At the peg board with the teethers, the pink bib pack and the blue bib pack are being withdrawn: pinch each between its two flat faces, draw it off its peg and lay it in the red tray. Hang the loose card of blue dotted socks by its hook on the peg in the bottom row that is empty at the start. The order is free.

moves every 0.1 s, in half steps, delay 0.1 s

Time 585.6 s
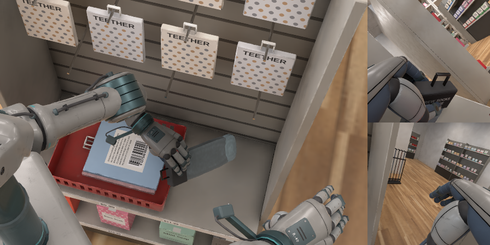C563 R556740333515587546586465537093t515490622i521603619m504605623r487605619l472602598e525738219 L508873408551579465440562552020t516473622i520437623m504439623r487440619l473442608e476775405

L512476493477474506500
L515474492475474505500
L515474492475472505500
L517474493477474506500
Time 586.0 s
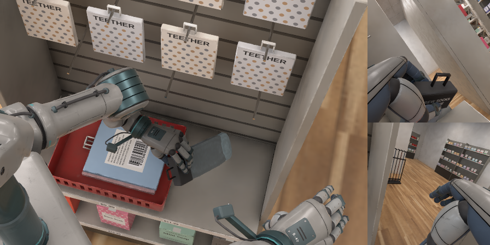C563 R556740333515587546586465537093t515490622i521603619m504605623r487605619l472602598e525738219 L511868406555574462430566527020t516473622i520437623m504439623r487440619l473442608e478771405

L517472493475474507500
L519470491475474507500
L521470492477474506500
L524468490477474506500
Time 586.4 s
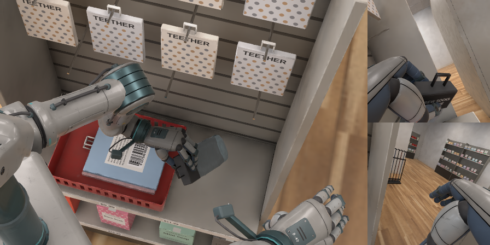C563 R556740333515587546586465537093t515490622i521603619m504605623r487605619l472602598e525738219 L515861404559570460424565500020t515473622i520437623m504439623r487440619l473442608e481765404

L524466490477474508500
L526464489477474508500
L528464492477474508500
L530464490477474506500
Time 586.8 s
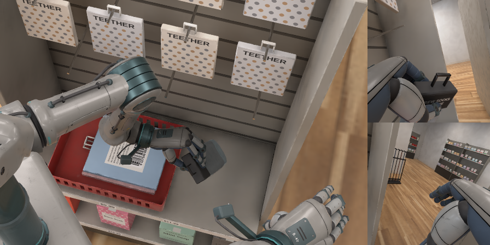C563 R556740333515587546586465537093t515490622i521603619m504605623r487605619l472602598e525738219 L521853402563566460423558473020t515473622i520437623m504439623r487440619l473442608e484757403

L531462493477472506500
L531460493477472506500
L531460493477472506500
L531462493479472506500
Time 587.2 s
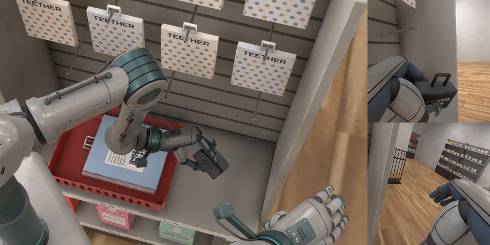C563 R556740333515587546586465537093t515490622i521603619m504605623r487605619l472602598e525738219 L528845401569562462429547448020t515473622i520438623m504439623r487440619l473442608e486746401

L533460495479472506500
L532460497480472504500
L532460499480470502500
L529462500480470502500t496471488r501504499l501501500
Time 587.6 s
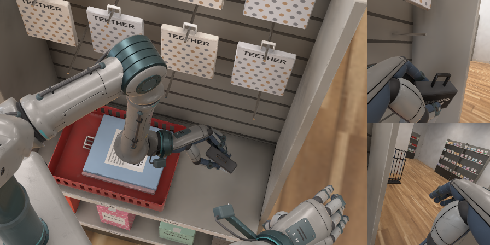C563 R556740333515587546586465537093t515490622i521603619m504605623r487605619l472602598e525738219 L534837400573560467439536430020t515473622i520438623m504439623r487440619l473442608e486738400

L529464502482470503500
L527464506483468501500
L525466506482468499500
L523466507482468497500
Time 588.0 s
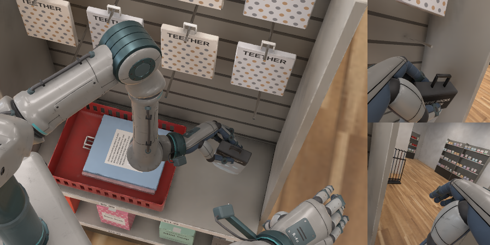C563 R556740333515587546586465537093t515490622i521603619m504605623r487605619l472602598e525738219 L540829401579556477458524413020t514473622i520438623m504439623r488439620l473441608e483729401

L520470508482470497500
L520472510485470495500
L518474510485472495500
L514480508489478497500
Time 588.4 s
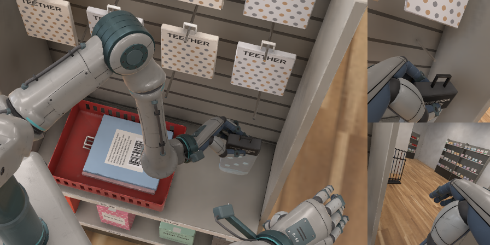C563 R556740333515587546586465537093t515490622i521603619m504605623r487605619l472602598e525738219 L545822404585551490482512402020t514474622i520438623m504439623r488439620l473441608e480724404

L508486507492486498500t498471488i500515496r500505498
L503494503496492499500
hold
L500500500
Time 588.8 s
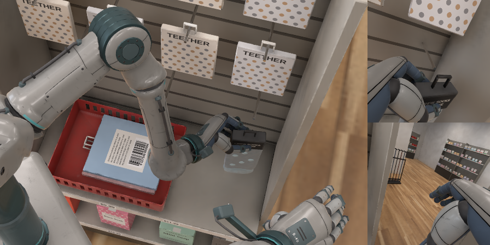C563 R556740333515587546586465537093t515490622i521603619m504605623r487605619l472602598e525738219 L547820405586550495489508401020t514474622i521439622m504439623r487440619l473441608e479723405

hold
hold
L505498512
L507496525
L508498530
